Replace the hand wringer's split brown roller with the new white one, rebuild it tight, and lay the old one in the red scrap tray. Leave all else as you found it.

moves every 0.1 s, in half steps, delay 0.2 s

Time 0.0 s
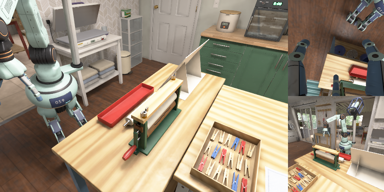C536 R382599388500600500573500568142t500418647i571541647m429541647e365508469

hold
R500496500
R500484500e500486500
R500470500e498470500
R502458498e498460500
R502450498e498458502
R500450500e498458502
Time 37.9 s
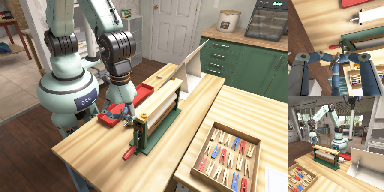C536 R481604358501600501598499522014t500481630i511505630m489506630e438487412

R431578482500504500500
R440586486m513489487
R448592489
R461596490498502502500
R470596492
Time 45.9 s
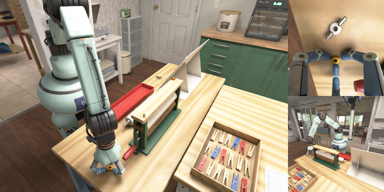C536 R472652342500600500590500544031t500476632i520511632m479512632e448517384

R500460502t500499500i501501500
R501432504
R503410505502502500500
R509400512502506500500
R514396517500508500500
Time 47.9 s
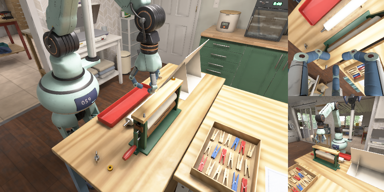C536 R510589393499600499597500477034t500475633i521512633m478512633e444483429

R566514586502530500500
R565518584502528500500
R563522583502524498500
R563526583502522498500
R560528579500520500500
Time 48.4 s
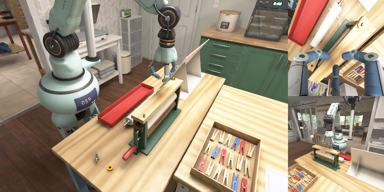C536 R528593416500600500588500452034t500475633i521512633m478512633e454488435

R552528569500512500500
R540526553502506498500
R523526532
R509524512t500506500i496498500m505497500
R503520503
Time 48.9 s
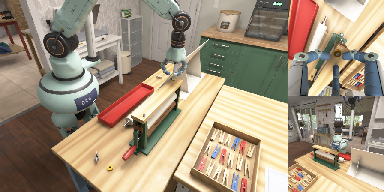C536 R540601433499600500582500443034t500475633i521512633m478512633e465495440

R500516500i496497500m505497500
R500510500t500503500i496497500m505497500
Rt500503500i496497500m505497500
Rt500503500i496498500m505497500
Rt500504500i495498500m501500499
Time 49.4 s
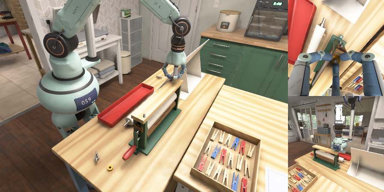C536 R540604433500600500582500443019t500482633i516509633m486508633e466496440

Rt500501498i497499498m504498497
Rt500503497i494497495m507496495
Rt500503497i494496495m508496495
hold
hold
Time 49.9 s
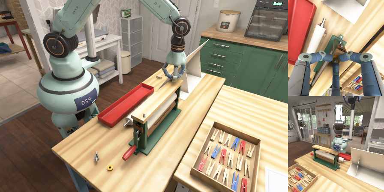C536 R540604433500600500582500443016t500483632i514508632m487507633e466496440

R500482500m506497496
R502464498
R501452487
R504448472
R511448445
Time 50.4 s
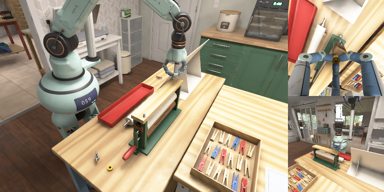C536 R541597432500600500582500443016t500483632i514507632m487507632e464494440

R515452419
R516468403
R517490398
R518518402t500504498m507497496
R517546408t500504497i493496495m508496495
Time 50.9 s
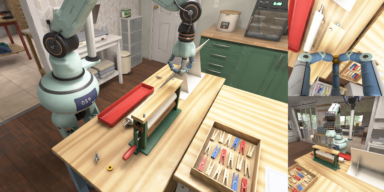C536 R544587410500600501582500443016t500483632i514507632m487507632e465496432

R516570421t500505497i492496495
R511586436m509496494
R508596451
R507600464
R504606472
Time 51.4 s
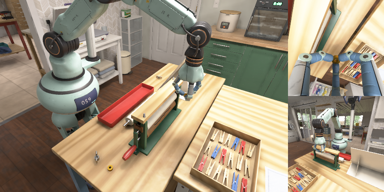C536 R548607390500600501582501443015t500484632i514507632m487507632e474510420

R504608481
R503606487
R502606489
R501594494
R500578498
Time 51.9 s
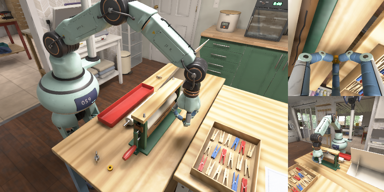C536 R549636385500600501582501443015t500484632i514507632m487507632e482527415

R500556500
R500538500t500504498i493497495m507496495
R500524500t500503499i494497497m506497497
R500518500t500502499i496498497m504498497
R500510500t500501499i498499499m502499499
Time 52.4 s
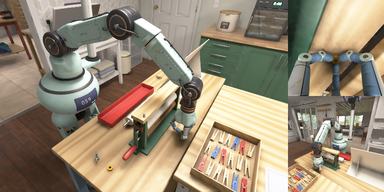C536 R549651385500600500582500443015t500483632i514507632m487507632e485536413

R500504500500498500500t500499500i501500500m499501500
Rt500497500i503501500m498502500
Rt500495500i504502500m496503500
Rt500494500i505504500m493504500
Rt500497500m495503500
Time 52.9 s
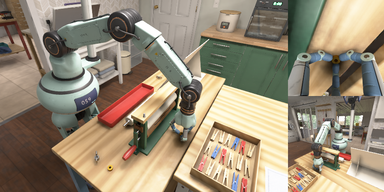C536 R549652385500600500583500444022t500480632i517509632m485509633e485537413

hold
R500498500
R500484500
R500468500
R500464500
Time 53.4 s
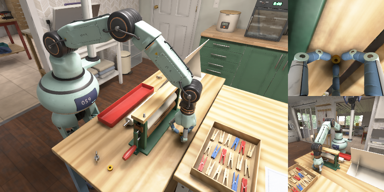C536 R549649385500600500583500444031t500477632i521512632m480512633e485536413

R500472500
R500484500
hold
R500500500
hold
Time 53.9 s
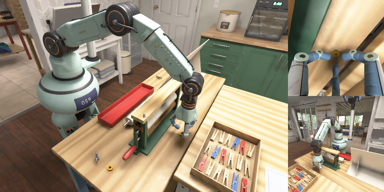C536 R549644385500600500583500444031t500477632i521512632m480512633e484532414

Rt500499501i500500501
Rt500493506i506503506m494504506
Rt500478513i521512514m479513514
Rt500456515i535521515m464521515
Rt500454508i541524507m459524507
Ri527516500m473515500
Rt500484497i516509497m484509497
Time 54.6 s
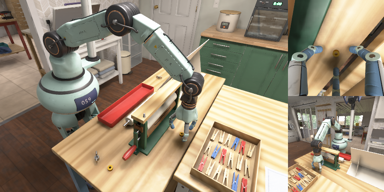C536 R549644385500600500583500444113t500434650i555532650m445532649e484532414

hold
hold
hold
R502486500t500505500i495497500m505497500
R502468500t500513500i490494500m510494500
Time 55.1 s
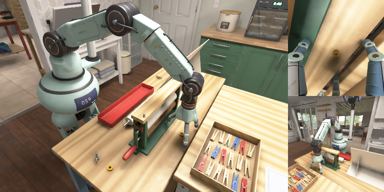C536 R549644385500600500583500444142t500418647i571541647m429541647e484532414

R502446498t500512500i490494500m510494500
R503430497t500509500i491495500m509495500
R505416497t500506500i491495500m509495500
R505412497t500504500i490494500m510494500
R505410497t500505500i497498500m503498500
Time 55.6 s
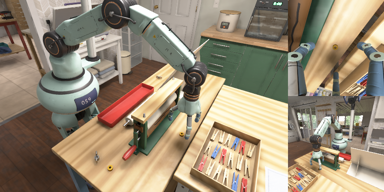C536 R550626384500600500583500444112t500435647i555532647m445532647e480523415

R503410497t500506500i497498500m503498500
R500410500t500499500
R493412504t500500501i492495500m508495500
R482416510t500503500i498499500m502499500
R470424515t500505500
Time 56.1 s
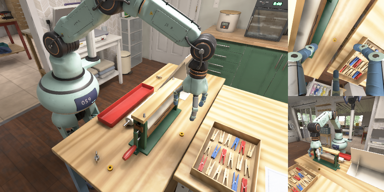C536 R550604384501600500583500444101t500438647i549528647m451528647e474513418

R459440521t500505499i497498500m503498500
R450462525t500502500i501501500m499501500
R439488531
R432506535500502502500
R435524532
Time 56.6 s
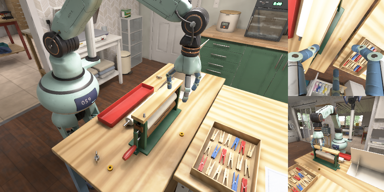C536 R538591390501600500583500444095t500443647i548528647m452528647e463498423

R445540528
R463544520
R482540510
R495530503
R500522500t500505500i496497500m504497500
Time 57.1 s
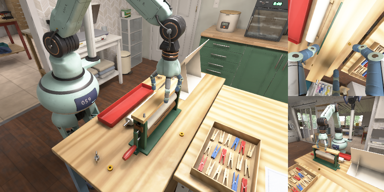C536 R526600396500600500582500443097t500443647i549528647m451528647e457492426

R500516500t500511500i490494500m510494500
R500512500
R500508500t500508499i490494499m510494499
Rt500494499i490494499m510494499
Ri489494500m511494500
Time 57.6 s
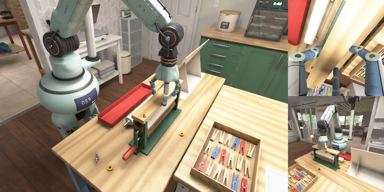C536 R525604396500600500582501443076t500452647i539522647m461522647e459494425

Ri501500500m510494500
Ri504502500m510494500
Rt500507500i495497499m503498499
Rt500512500i487493497m506495497
Rt500515499i483490495m510493495
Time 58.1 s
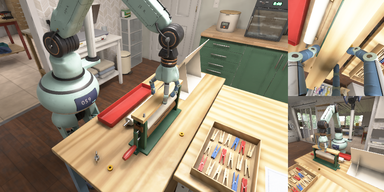C536 R526604396500600500582500443066t500447646i534519646m473517647e459494425

Ri489492496
Rt500515498i493491498m509491496
Ri496491499m506490498
Rt500514498m504490498
hold
Ri497490497m503489497
hold
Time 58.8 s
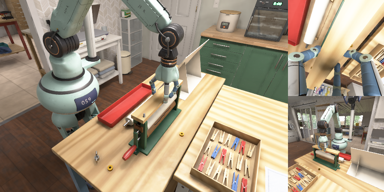C536 R526604396500600500582500443054t500449647i523516645m479516645e459494425

hold
R500482500
R500466500i498490498m502489498
R498454500
R498450498
R496458482i499490498
R495468458
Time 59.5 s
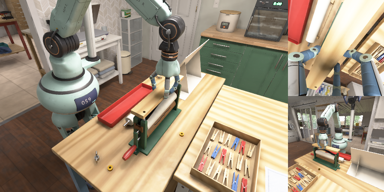C536 R525596396500600500582500443054t500449647i523516645m478516645e455491427

R491476430i500490499m501489498
R487482409
R485494399
R484506397
R485522399
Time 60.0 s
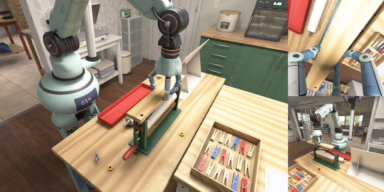C536 R523590377500600501583500444054t500448646i524515646m479515645e455493419

R485536401
R487554409
R489566421
R490578435
R492586444
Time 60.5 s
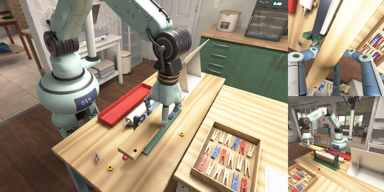C536 R519602351500600501582501443054t500448646i524515646m479515645e459506404

R493596457
R495600468498502498500
R497602478
R497600484
R498588490
